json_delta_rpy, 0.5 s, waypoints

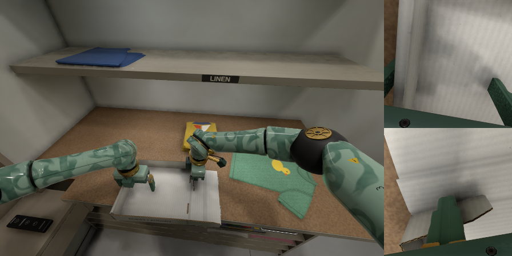R 490 26 29, 0 6 -100, -100 -8 -1, 0. L 432 253 14, 0 -1 -100, 3 -100 1, 109. Base. Head 6 40. Camera 150 8 583, 76 7 -64, 10 -100 0

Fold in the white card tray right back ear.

{"right": {"position": {"x": 0.9, "y": 42.1, "z": -1.5}, "rotation": {"roll": 7.1, "pitch": 0.3, "yaw": 0.0}, "grip": 0.02}, "left": {"position": {"x": 0.3, "y": 0.0, "z": -4.6}, "rotation": {"roll": 1.0, "pitch": 0.1, "yaw": 0.2}, "grip": 1.00}, "base": {"forward": 0.0, "left": -0.1, "turn_left": 0.0}}
